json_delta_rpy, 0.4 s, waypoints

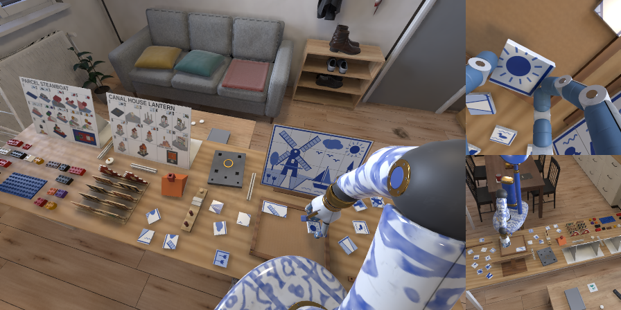R 363 146 89, -1 0 -100, 78 63 -1, 33, tips 0 -58 148, 5 4 145, -9 3 147. Base. Head 45 54. Camera -8 203 789, 42 42 -81, 71 -71 0

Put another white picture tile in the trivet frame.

{"arm": {"position": {"x": 19.6, "y": -20.5, "z": -37.0}, "rotation": {"roll": -0.2, "pitch": 0.0, "yaw": -9.1}, "grip": 0.13, "thumb": {"thumb_x": 0.0, "thumb_y": 3.3, "thumb_z": 0.1}, "index": {"index_x": -3.4, "index_y": -2.6, "index_z": -1.6}, "middle": {"middle_x": 2.1, "middle_y": -1.1, "middle_z": -0.8}}, "base": {"forward": 0.1, "left": -0.1, "turn_left": 0.0}, "head": {"pan": -0.2, "tilt": 0.0}}
